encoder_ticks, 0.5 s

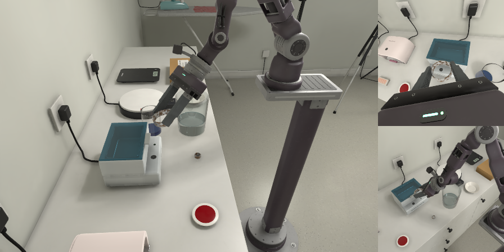R joints -8 32 29 129 35 -28 144, 527 188 178, 62 31 -73, 43 -90 -2, 56. Camera 487 798 570, -5 -82 -58, -100 6 0
1954,2418,2377,3518,2443,1731,3688,56

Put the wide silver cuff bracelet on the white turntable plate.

2269,2423,2420,3527,2209,1800,3726,46
